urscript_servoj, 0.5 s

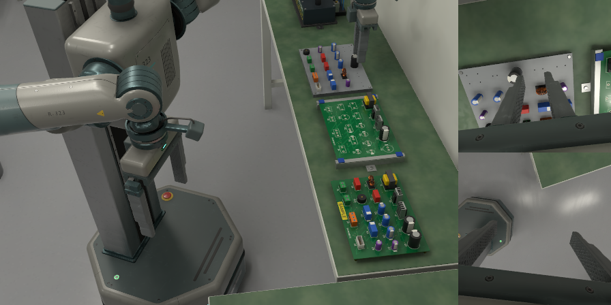R joints 7 123 10 116 128 -90 27, 386 -462 267, 0 0 -100, 0 -100 0, 128. L joints 106 60 -100 101 -82 92 -113, 584 399 81, 0 -1 -100, 45 -90 1, 35. Torso joints 600. Base. Camera 805 -1031 1039, -32 65 -69, 93 37 -7
servoj([0.1242, 2.1506, 0.1811, 2.0330, 2.2256, -1.5695, 0.4786]) # right
rq_move(0) # right
servoj([1.8447, 1.0486, -1.7462, 1.7678, -1.4249, 1.5979, -1.9702]) # left
rq_move(186) # left
set_torso([0.600])
set_base([0.000, 0.000, 0.0000])

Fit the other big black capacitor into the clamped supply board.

servoj([0.1227, 2.1520, 0.1823, 2.0317, 2.2261, -1.5698, 0.4781]) # right
servoj([1.8449, 1.1250, -1.7572, 1.7806, -1.4429, 1.6055, -2.0332]) # left
set_base([0.000, 0.000, -0.0003])
